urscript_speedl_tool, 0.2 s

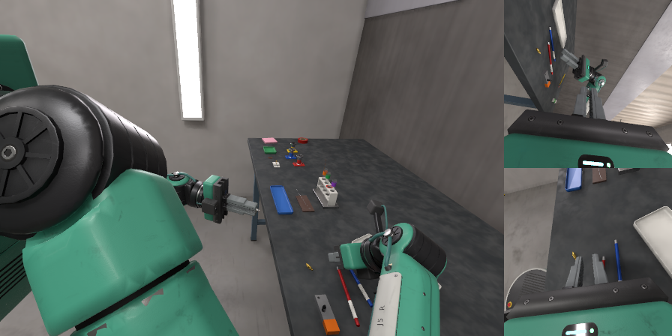R 230 446 422, -23 75 62, 97 10 23, 18. L 15 349 474, 94 1 -34, 2 -100 1, 6. Camera 517, 2 45 89, 100 -5 0

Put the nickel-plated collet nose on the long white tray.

speedl(in_tool([0.126, -0.205, -0.017, 0.63, -0.05, 0.03]), a=5) # right
rq_move(214) # right
speedl(in_tool([-0.027, -0.001, -0.008, -0.32, 0.00, 0.65]), a=5) # left
rq_move(254) # left
